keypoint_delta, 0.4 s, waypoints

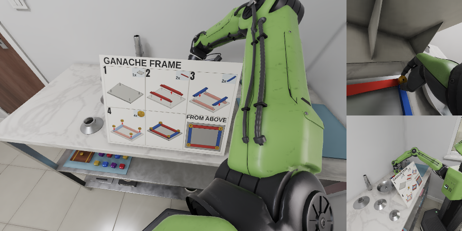R 56 408 505, 0 100 0, -77 0 -64, 10, tips 10 30 125, 20 65 126, 7 45 69, -10 41 62. Base. Head -38 48. Camera 448, 0 74 67, 100 0 0

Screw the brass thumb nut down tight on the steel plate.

R500500500505500504496500496t496497499i504504500m500500499r500500500 B500500500
